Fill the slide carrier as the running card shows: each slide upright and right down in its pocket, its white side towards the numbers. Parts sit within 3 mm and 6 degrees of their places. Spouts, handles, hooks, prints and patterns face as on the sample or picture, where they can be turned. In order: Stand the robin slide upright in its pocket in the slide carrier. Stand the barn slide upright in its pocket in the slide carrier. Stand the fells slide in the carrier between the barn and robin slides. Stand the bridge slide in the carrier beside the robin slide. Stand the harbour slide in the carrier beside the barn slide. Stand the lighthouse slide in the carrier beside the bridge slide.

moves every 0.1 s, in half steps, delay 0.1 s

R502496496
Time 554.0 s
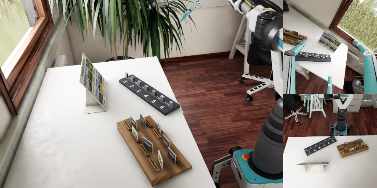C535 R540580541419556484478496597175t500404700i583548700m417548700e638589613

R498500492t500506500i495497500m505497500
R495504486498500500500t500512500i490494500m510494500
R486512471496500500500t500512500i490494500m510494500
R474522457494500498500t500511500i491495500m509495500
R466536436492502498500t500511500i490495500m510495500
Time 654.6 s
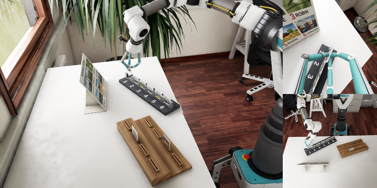C535 R477658551474588539581498559000t500492699i505503699m496503699e567569572

R497512514
R500504504
hold
hold
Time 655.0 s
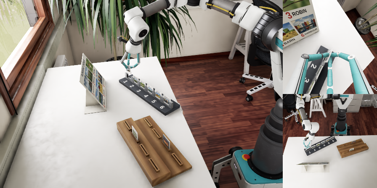C535 R476660553473589538579498561000t500492699i505503699m496503699e567570573

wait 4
R504496496
hold
hold
hold
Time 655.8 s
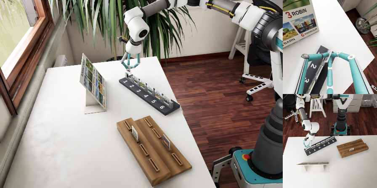C535 R476660553473589538579498561000t500492699i505503699m496503699e567570573

hold
R504498498
R506500498502500500500
R506506500
R504510500
R502512500
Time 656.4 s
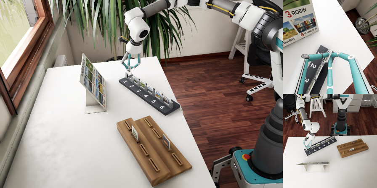C535 R477660553473588538579498561000t500492699i505503699m496503699e567570573

R500510500
R500510500502500502500
R502510496504500504500
R506512494508500506500
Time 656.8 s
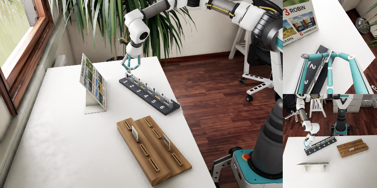C535 R477663554473588539579498561000t500492699i505503699m496503699e567571573

R509512490512500509500
R509512490515500511500
R509512490515500511500
R509512490515500511500e489512489
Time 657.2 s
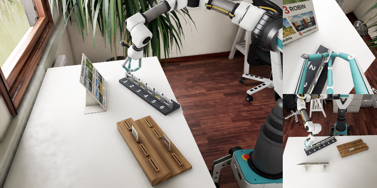C535 R477665553469585543580498561000t500492699i505503699m496503699e566571572

R506512492512500509500e492516496
R506512494e492520498
R502512496e494520500
R502512496e498518504
